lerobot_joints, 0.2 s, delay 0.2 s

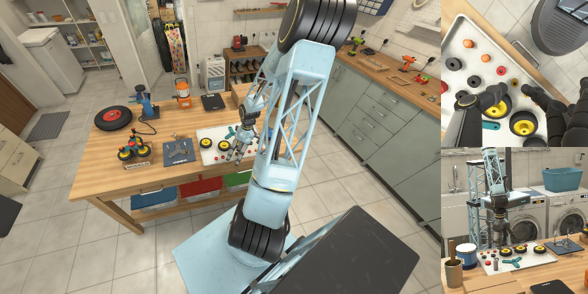R joints 55 32 19 125 -24 26 -127, 467 -322 928, -1 0 -100, -35 94 0, 26, tips 0 -26 175, 30 124 157, 0 23 178, -30 122 159. Torso joints 563. Camera 5 159 1711, 54 -36 -76, -56 -83 0
{"j1.pos": 54.9, "j2.pos": 32.4, "j3.pos": 19.5, "j4.pos": 125.1, "j5.pos": -24.1, "j6.pos": 26.3, "j7.pos": -126.7, "grip.pos": 17, "thumb_x.pos": 0.0, "thumb_y.pos": -26.0, "thumb_z.pos": 175.5, "index_x.pos": 30.3, "index_y.pos": 124.3, "index_z.pos": 156.9, "middle_x.pos": 0.0, "middle_y.pos": 23.4, "middle_z.pos": 177.6, "ring_x.pos": -30.3, "ring_y.pos": 122.2, "ring_z.pos": 159.2, "t1.pos": 562.9}

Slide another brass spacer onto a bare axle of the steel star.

{"j1.pos": 53.5, "j2.pos": 34.5, "j3.pos": 17.7, "j4.pos": 125.2, "j5.pos": -25.6, "j6.pos": 23.9, "j7.pos": -125.3, "grip.pos": 17, "thumb_x.pos": 0.0, "thumb_y.pos": -25.3, "thumb_z.pos": 175.3, "index_x.pos": 30.3, "index_y.pos": 124.4, "index_z.pos": 156.8, "middle_x.pos": 0.0, "middle_y.pos": 23.5, "middle_z.pos": 177.5, "ring_x.pos": -30.3, "ring_y.pos": 125.9, "ring_z.pos": 155.6, "t1.pos": 562.9}
